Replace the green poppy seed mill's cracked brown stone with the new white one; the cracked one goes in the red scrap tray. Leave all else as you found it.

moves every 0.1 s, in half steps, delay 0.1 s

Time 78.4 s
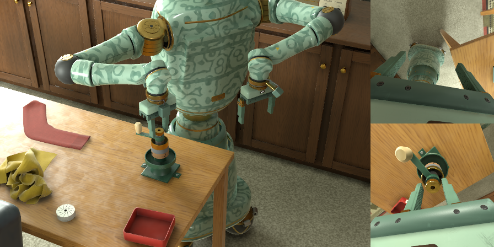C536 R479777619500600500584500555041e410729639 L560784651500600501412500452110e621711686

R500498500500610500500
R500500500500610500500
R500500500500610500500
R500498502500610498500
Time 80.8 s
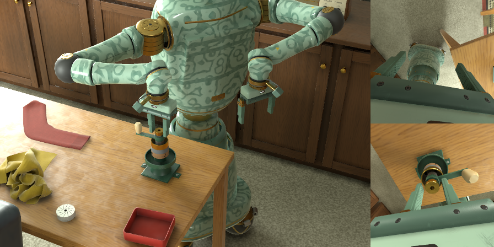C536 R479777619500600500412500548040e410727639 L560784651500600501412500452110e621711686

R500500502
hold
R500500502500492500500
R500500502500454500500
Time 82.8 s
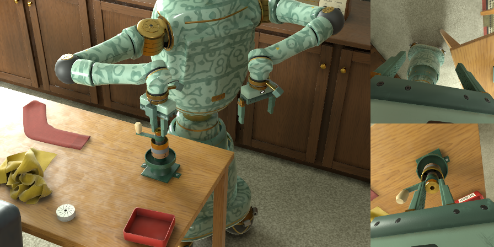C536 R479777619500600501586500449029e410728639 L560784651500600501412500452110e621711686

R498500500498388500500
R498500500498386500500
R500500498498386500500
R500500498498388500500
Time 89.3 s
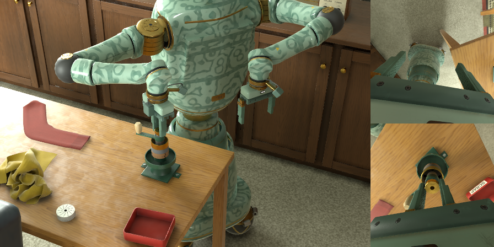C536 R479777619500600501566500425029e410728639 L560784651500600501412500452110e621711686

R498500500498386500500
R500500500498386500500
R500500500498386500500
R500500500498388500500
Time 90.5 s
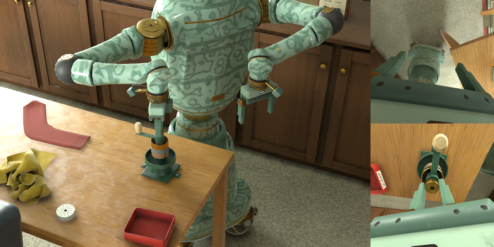C536 R479777619499600500497500600029e410728639 L560784651500600501412500452110e621711686

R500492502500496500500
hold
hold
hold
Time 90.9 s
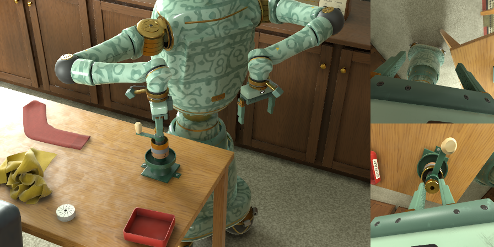C536 R479776619500600500486500599029e410728639 L560784651500600501412500452110e621711686

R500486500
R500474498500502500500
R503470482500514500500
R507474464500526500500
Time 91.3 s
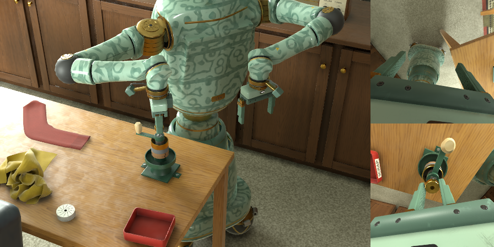C536 R479772619500600500487500599030e410728638 L560784651500600501412500452110e621711686

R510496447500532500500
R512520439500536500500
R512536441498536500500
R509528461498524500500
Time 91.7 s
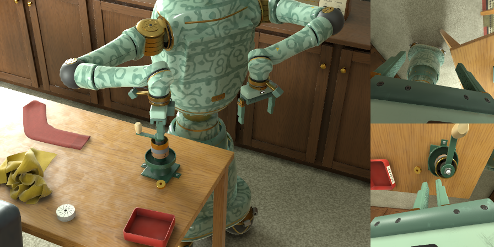C536 R482773607500600501511499599017e415729634 L560784651500600501412500452110e621711686

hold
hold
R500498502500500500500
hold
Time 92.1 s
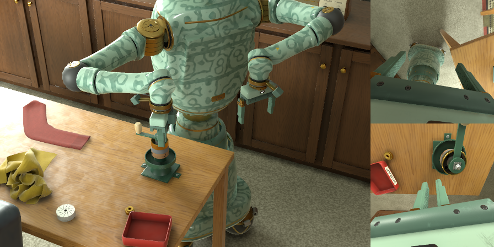C536 R482776604500600500518500598017e417731632 L560784651500600500412500452110e621711686

R500500500500500500527
R500500502500528500500
R500498502500574500500
R500498500500604500500
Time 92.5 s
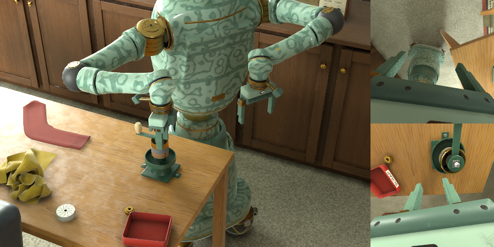C536 R482776604500600501533499595044e417731632 L560784651500600501412500452110e621711686

R500500500500614500500
R500500500500614498500
R500500502500614498500
R500498502500614500500
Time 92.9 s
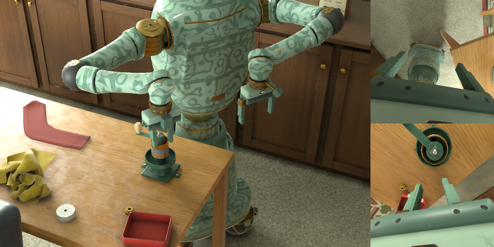C536 R482776604501600501591499541044e416730632 L560784651500600501412500452110e621711686

R500498502500614500500
R500498500500614500500
R500500500500614500500
R500500500500614500500
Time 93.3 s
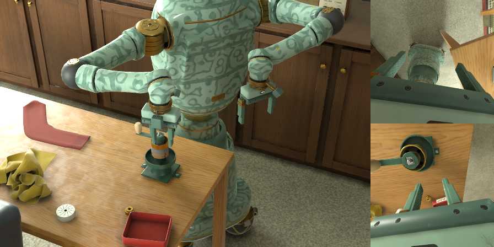C536 R482776604501600500592499460044e416729632 L560784651500600501412500452110e621711686

R500498502500614500500
R500498502500614498500
R500498502500614498500
R492508493502592494500
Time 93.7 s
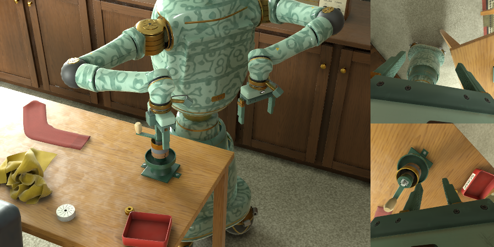C536 R482776604501600499532499405044e416728633 L560784651500600501412500452110e621711686

R481522483503556486500
R470534474502532478500
R464538467498524474500
R462538465496524472500
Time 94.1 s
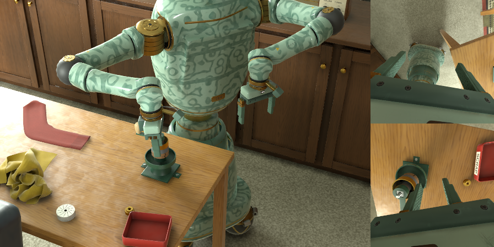C536 R478781600512599499492500400044e411728637 L560784651500600501412500452110e621711686

R465538463494524472500
R463538463494526473500
R463540463492526473500
R463538463490526473500
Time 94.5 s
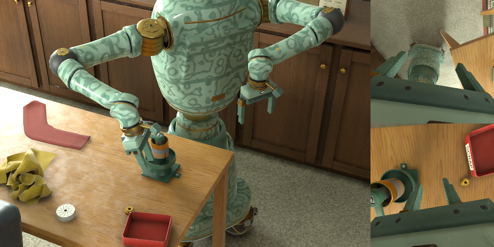C536 R470790592530595492473500404044e404727646 L560784651500600501412500452110e621711686

R463538463490526473500
R461538461490526475500
R461538461488526475500e489504517
R461536461486526475500e491508513
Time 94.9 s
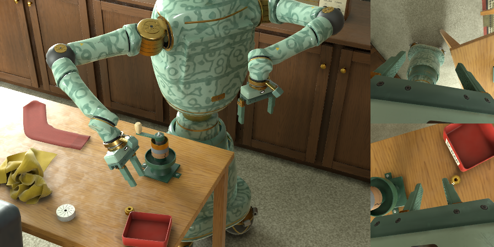C536 R462798583544587478456500410044e401725652 L560784651500600501412500452110e621711686

R463536461486526475500
R464532465485524479500
R468528472487520483500
R479518480491514489500
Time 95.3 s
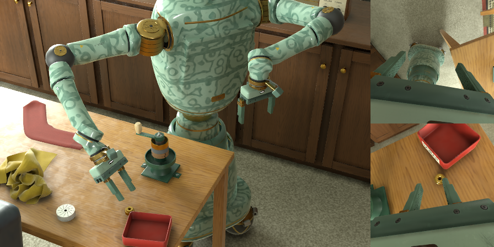C536 R454805576552576461440500420044e400727654 L560784651500600500412500452110e621712686

R491508491
hold
hold
R504500500
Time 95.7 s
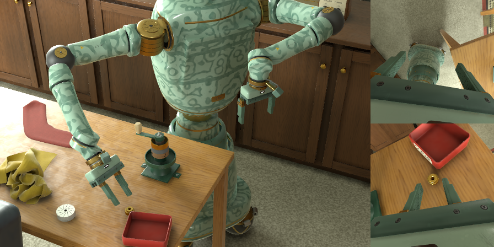C536 R452807574553573457437500422044e400728654 L560784651500600501412500452110e621712686

R513514491
R521528481500500500497
R524534478
R522530479
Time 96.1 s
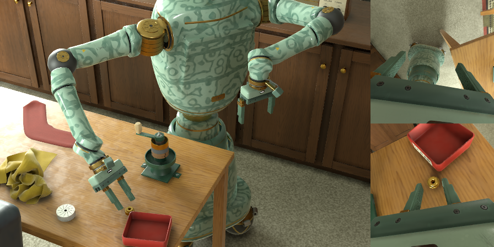C536 R456811571553573457437500422041e402729650 L560784651500600501412500452110e621712686

R513518489
hold
hold
hold
hold
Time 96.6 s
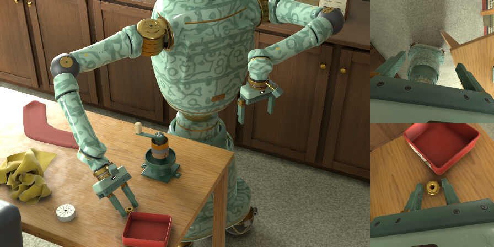C536 R458815569553573457437500422041e405731646 L560784651500600501412500452110e621712686

hold
R498500500500500500495
R498502500500500500476
hold
hold
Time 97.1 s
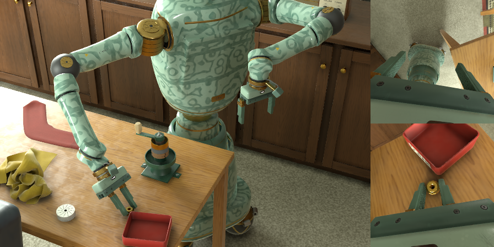C536 R457815569553573457437500422029e405731646 L560784651500600501412500452110e621712686

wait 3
R500494502
R500486502502500502500
R499482508509498511500
R495484516518498523500
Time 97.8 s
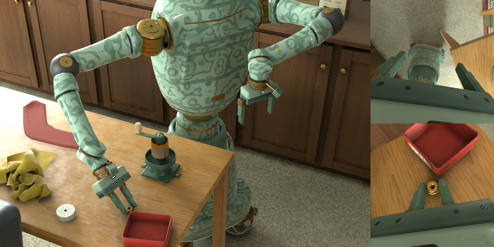C536 R457814569553574457437500422029e405731646 L560784651500600501412500452110e621712686

R489488517524500530500
R487492519524500532500
R488496521524500532500
R488498523526500532500
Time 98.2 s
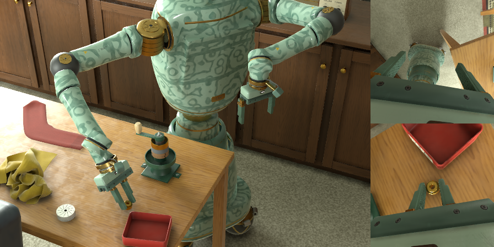C536 R456811572538588470438500422029e405730646 L560784651500600501412500452110e621712686

R488498523526498532500
R488498521524498532500
R490498523524498530500
R490498525526498530500
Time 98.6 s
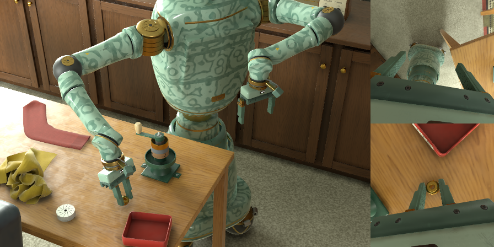C536 R453811577516598486438499421029e408731641 L560784651500600501412500452110e621712686

R488500525526498532500e531496464
R488500523526500532500e535498462
R488498523524500532500
R490502525526498532500
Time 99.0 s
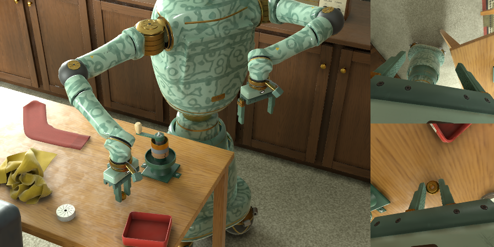C536 R450811581494600504439500421029e414731634 L560784651500600501412500452110e621711686

R488502525526498532500
R488500525524498530500
R488500525524498530500
R488502523524500532500
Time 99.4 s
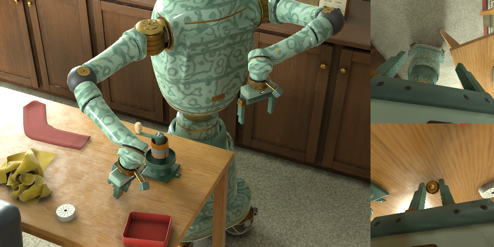C536 R448811587472594521440500420029e422732628 L560784651500600501412500452110e621712686

R488504523524500532500
R488504523524498532500
R486506523524498532500
R488508521520498529500
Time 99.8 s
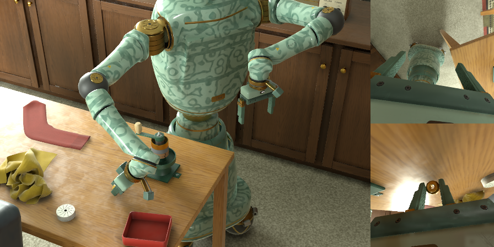C536 R445812591452580536441500420029e432734621 L560784651500600501412500452110e621712686

R493510514513500519500
R498508506
R500504502
hold
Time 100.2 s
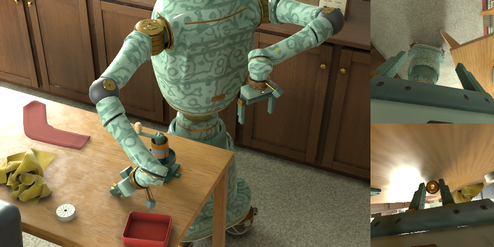C536 R444814594441568543441500419029e439737618 L560784651500600501412500452110e621712686

R500500500
hold
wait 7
R500498502500500500513
hold
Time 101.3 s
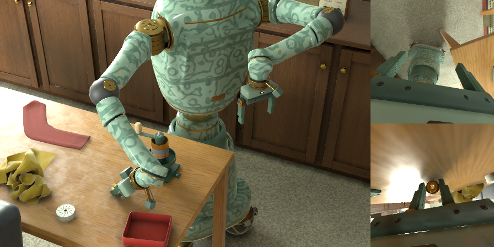C536 R444815594441568543441500419029e439737618 L560784651500600501412500452110e621712686

hold
R500500500
R500500500496500494500
R500500500487500481500
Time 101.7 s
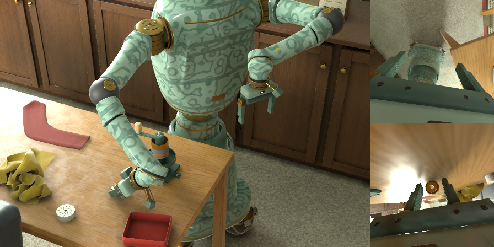C536 R444815594441568543441500419042e439737618 L560784651500600501412500452110e621712686

R500498502480500472500
R498498502476500468500
R500498502476500468500
R500498502476500468500
